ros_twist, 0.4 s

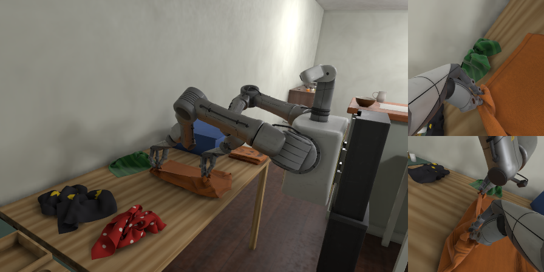R 497 35 859, 0 32 -95, 100 1 0, 0, tips 17 43 134, 26 54 136, 2 52 135, -12 50 130. L 766 65 836, 0 31 -95, -100 -1 0, 0, tips 17 -39 134, 26 -53 135, 2 -52 134, -11 -49 131. Base. Camera -65 1065 1426, 47 -83 -31, -86 -51 7

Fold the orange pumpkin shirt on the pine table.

right_twist: {linear: {x: 0.001, y: -0.053, z: -0.054}, angular: {x: 0.18, y: 0.02, z: -0.02}}
right_gripper: {position: 0.000}
right_thumb: {thumb_x: 0.000, thumb_y: 0.000, thumb_z: 0.000}
right_index: {index_x: 0.000, index_y: 0.000, index_z: 0.000}
right_middle: {middle_x: 0.000, middle_y: 0.000, middle_z: 0.000}
right_ring: {ring_x: 0.000, ring_y: 0.000, ring_z: 0.000}
left_twist: {linear: {x: 0.002, y: -0.034, z: -0.035}, angular: {x: 0.19, y: 0.00, z: 0.00}}
left_gripper: {position: 0.000}
left_thumb: {thumb_x: 0.000, thumb_y: 0.000, thumb_z: 0.000}
left_index: {index_x: 0.000, index_y: 0.000, index_z: 0.000}
left_middle: {middle_x: 0.000, middle_y: 0.000, middle_z: 0.000}
left_ring: {ring_x: 0.000, ring_y: 0.000, ring_z: 0.000}
cmd_vel: {linear: {x: 0.000, y: 0.000}, angular: {z: 0.000}}
